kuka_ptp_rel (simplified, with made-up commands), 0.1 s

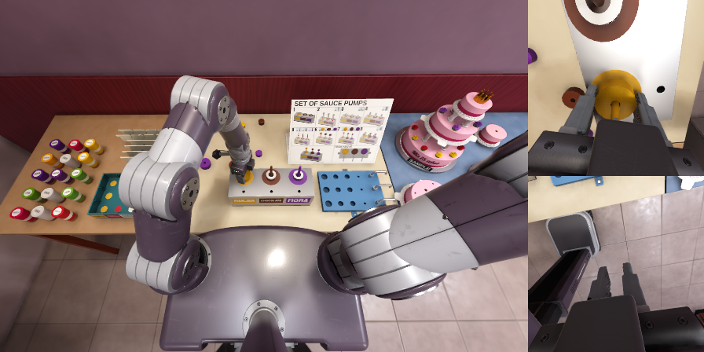R joints 71 -13 33 125 0 34 -71, 139 -414 317, 0 0 -100, 0 -100 0, 21. L joints -17 37 34 92 2 18 -93, 414 79 132, -1 -1 -100, -95 30 0, 53. Torso joints 852. Base. Head 0 62. Camera 6 -3 888, 47 0 -88, 0 -100 0

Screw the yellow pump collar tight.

L: PTP_REL {A1 0.01, A2 0.04, A3 0.05, A4 -0.20, A5 -0.02, A6 0.22, A7 -11.49}
L: GRIP(49.2)
